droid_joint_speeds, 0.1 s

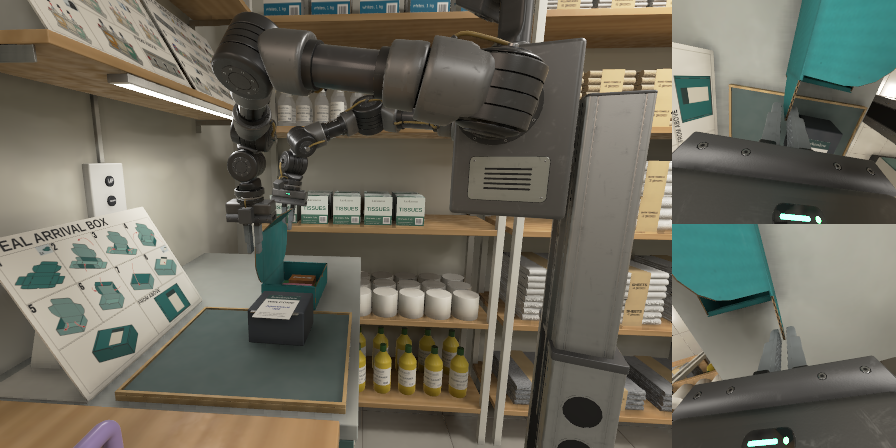R joints 100 9 -130 59 -51 30 -139, 682 -166 174, 6 14 -99, 95 28 10, 10. L joints 103 13 -124 83 -53 17 -91, 599 119 175, 4 -13 -99, -96 -29 0, 10. Torso joints 860. Base. Camera 68 820 396, 40 -90 -18, -91 -40 1

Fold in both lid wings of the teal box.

[-0.03, -0.03, -0.03, -0.09, 0.01, 0.06, -0.03, 1.00, -0.02, -0.03, -0.01, -0.07, 0.00, 0.04, -0.03, 1.00, 0.000, 0.000, 0.000, 0.00]
